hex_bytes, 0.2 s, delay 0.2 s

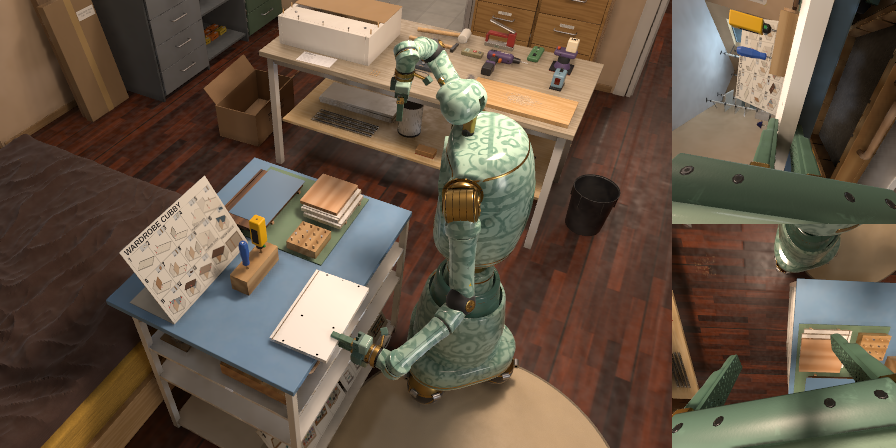R 232 1150 1801, 0 100 0, -22 0 -98, 110. L -4 1546 1105, -88 2 48, 2 100 0, 16. Base. Camera 1562, 0 69 72, 100 0 0

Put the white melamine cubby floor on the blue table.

8008008008008008000008018397FB7E3800818FFF800800800
